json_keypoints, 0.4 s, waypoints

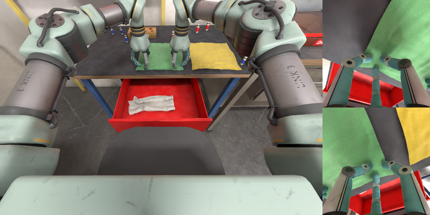R 644 -95 816, 1 0 -100, -87 -50 0, 25, tips 0 -18 147, 21 12 148, -17 10 146. L 642 90 816, 0 0 -100, 87 -50 0, 24, tips 0 18 146, 17 -9 146, -19 -12 148. Base. Head 0 55. Camera 105 -9 1185, 56 1 -83, 0 -100 -1
{"right": {"points": [642.9, -94.7, 936.4, 663.0, -84.0, 816.5, 624.1, -106.3, 816.4], "thumb": [0.0, -17.6, 146.6], "index": [20.8, 12.0, 147.6], "middle": [-17.0, 9.8, 146.5]}, "left": {"points": [642.7, 89.9, 936.3, 661.1, 78.7, 816.3, 623.1, 100.7, 816.4], "thumb": [0.0, 18.2, 146.4], "index": [16.7, -9.3, 146.5], "middle": [-19.1, -12.1, 147.5]}, "base": [0.0, 0.0, 0.000], "head": [-0.002, 0.961]}

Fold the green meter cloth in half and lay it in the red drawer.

{"right": {"points": [643.5, -92.4, 934.0, 657.8, -84.1, 814.0, 629.5, -100.4, 814.0], "thumb": [0.0, -12.7, 144.1], "index": [12.1, 6.6, 143.2], "middle": [-10.3, 5.5, 143.2]}, "left": {"points": [644.1, 91.5, 934.1, 657.6, 83.7, 814.1, 630.6, 99.3, 814.1], "thumb": [0.0, 13.0, 144.4], "index": [9.6, -5.6, 143.3], "middle": [-10.6, -6.1, 143.6]}, "base": [-0.1, 0.0, 0.000]}
